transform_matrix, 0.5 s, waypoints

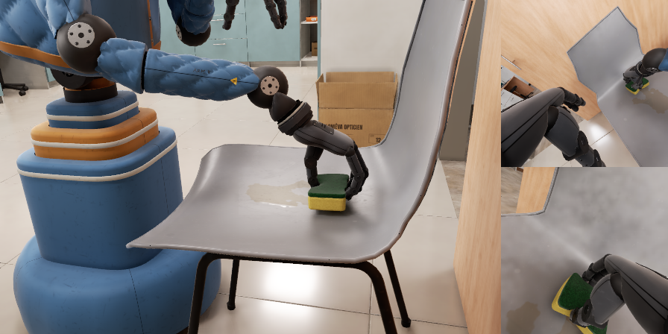R 637 -209 483, 6 1 -100, 100 8 6, 44, tips 17 13 124, 26 73 125, 6 73 125, -15 69 122. L 431 19 757, 0 0 -100, -100 0 0, 96, tips 17 13 122, 29 -106 123, 6 -107 125, -18 -107 121. Camera 710 -962 823, -28 89 -37, 96 28 -5
right matrix: -0.076 0.995 0.061 0.637 0.997 0.075 0.009 -0.209 0.004 0.062 -0.998 0.483; gripper: 0.044; thumb: 0.017 0.013 0.124; index: 0.026 0.073 0.125; middle: 0.006 0.073 0.125; ring: -0.015 0.069 0.122
left matrix: 0.000 -1.000 -0.002 0.431 -1.000 0.000 0.002 0.019 -0.002 0.002 -1.000 0.757; gripper: 0.096; thumb: 0.017 0.013 0.122; index: 0.029 -0.106 0.123; middle: 0.006 -0.107 0.125; ring: -0.018 -0.107 0.121

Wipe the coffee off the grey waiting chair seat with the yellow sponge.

right matrix: -0.076 0.995 0.064 0.636 0.997 0.075 0.010 -0.209 0.005 0.064 -0.998 0.486; gripper: 0.087; thumb: 0.017 -0.006 0.123; index: 0.028 0.100 0.125; middle: 0.006 0.099 0.124; ring: -0.017 0.099 0.121
left matrix: 0.000 -1.000 -0.001 0.431 -1.000 0.000 0.001 0.019 -0.001 0.001 -1.000 0.757
